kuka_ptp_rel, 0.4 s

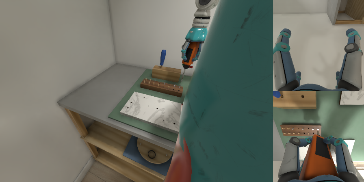R joints 62 126 -107 113 -76 47 24, 176 -630 221, 1 0 -100, -82 57 -1, 38, tips 0 -28 121, 26 0 122, 0 23 122, -26 0 122. L joints 43 67 -93 79 45 57 66, 476 309 184, 55 -84 0, -58 -38 -72, 126, tips 0 86 115, 86 0 115, 0 -86 115, -86 0 115. Torso joints 620. Base. Head -57 37. Camera 123 -73 389, 43 -67 -60, -84 -54 0

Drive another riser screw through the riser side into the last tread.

R: PTP_REL {A1 -1.67, A2 -3.35, A3 -2.50, A4 -1.45, A5 -0.55, A6 -4.60, A7 0.65}
R: GRIP(23.1)
R: SET_index({index_x 0.9, index_y 1.0, index_z -1.0})
R: SET_ring({ring_x 0.0, ring_y 1.0, ring_z 0.0})
L: PTP_REL {A1 0.04, A2 0.03, A3 0.02, A4 0.19, A5 0.04, A6 -0.19, A7 -0.10}
